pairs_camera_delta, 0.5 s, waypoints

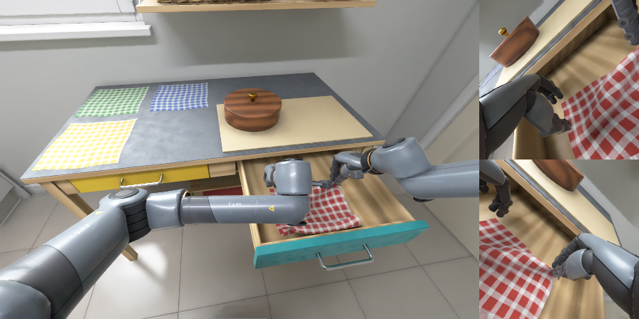R 311 64 624, 0 71 70, -22 -68 70, 0, tips 17 40 125, 24 54 126, 6 50 125, -14 43 56. L 119 97 622, -1 71 71, 9 71 -70, 48, tips 16 -14 124, 26 -79 125, 6 -78 125, -13 -40 66. Base. Head 0 45. Camera 1221, 0 -71 -71

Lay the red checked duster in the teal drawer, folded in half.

R: position x=+0 y=+0 z=+0 thumb thumb_x=+5 thumb_y=+37 thumb_z=-19 index index_x=-2 index_y=-22 index_z=-10 middle middle_x=+0 middle_y=-15 middle_z=-9 ring ring_x=+0 ring_y=-1 ring_z=+1 | L: position x=+6 y=+24 z=+19 rotation rx=+0.5 ry=+0.0 rz=+0.0 grip=+4 thumb thumb_x=+0 thumb_y=+2 thumb_z=+0 index index_x=+0 index_y=-1 index_z=+0 middle middle_x=+0 middle_y=-2 middle_z=+0 ring ring_x=+0 ring_y=+0 ring_z=+0 | head pan=+0.1 tilt=+0.0
